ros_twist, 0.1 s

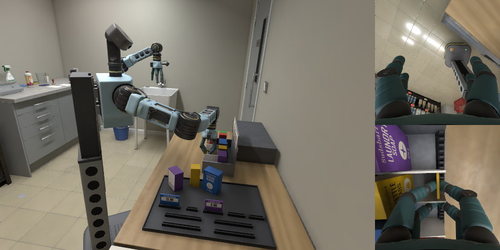R 474 -256 912, -12 -13 -98, -81 58 2, 0, tips 18 -6 131, 19 9 131, -19 6 130, -19 -5 130. L 381 360 1220, 0 0 -100, 0 -100 0, 112, tips 19 66 131, 19 -66 131, -19 -66 131, -19 66 131. Base. Camera -73 -1109 1431, 41 85 -34, 90 -42 4

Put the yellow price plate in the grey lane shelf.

right_twist: {linear: {x: 0.000, y: 0.000, z: 0.000}, angular: {x: 0.00, y: 0.00, z: 0.00}}
right_gripper: {position: 0.000}
right_thumb: {thumb_x: 0.000, thumb_y: 0.000, thumb_z: 0.000}
right_index: {index_x: 0.000, index_y: 0.000, index_z: 0.000}
right_middle: {middle_x: 0.000, middle_y: 0.000, middle_z: 0.000}
right_ring: {ring_x: 0.000, ring_y: 0.000, ring_z: 0.000}
left_twist: {linear: {x: 0.000, y: 0.000, z: 0.000}, angular: {x: 0.00, y: 0.00, z: 0.00}}
left_gripper: {position: 0.112}
left_thumb: {thumb_x: 0.000, thumb_y: 0.000, thumb_z: 0.000}
left_index: {index_x: 0.000, index_y: 0.000, index_z: 0.000}
left_middle: {middle_x: 0.000, middle_y: 0.000, middle_z: 0.000}
left_ring: {ring_x: 0.000, ring_y: 0.000, ring_z: 0.000}
cmd_vel: {linear: {x: 0.000, y: 0.000}, angular: {z: 0.00}}
